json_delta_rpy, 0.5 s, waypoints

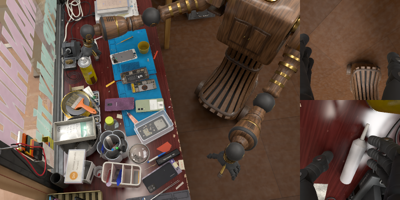R 631 -690 24, 15 -4 -99, 95 -26 16, 59, tips 0 -39 145, 23 38 146, 0 38 146, -23 38 146. L 699 237 5, 0 0 -100, 0 -100 0, 126, tips 0 76 145, 23 -74 147, 0 -74 147, -23 -74 147. Camera 1149 166 1317, -36 -29 -89, -60 80 -2

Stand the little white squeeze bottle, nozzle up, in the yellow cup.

{"right": {"position": {"x": -10.8, "y": 12.0, "z": -3.8}, "rotation": {"roll": 1.1, "pitch": 4.6, "yaw": 0.2}, "grip": 0.28, "thumb": {"thumb_x": 0.0, "thumb_y": 14.7, "thumb_z": -0.8}, "index": {"index_x": 0.0, "index_y": -12.5, "index_z": 0.1}, "middle": {"middle_x": 0.0, "middle_y": -13.4, "middle_z": 0.1}, "ring": {"ring_x": 0.0, "ring_y": -12.5, "ring_z": 0.1}}, "left": {"position": {"x": 0.0, "y": -0.7, "z": 0.0}}}
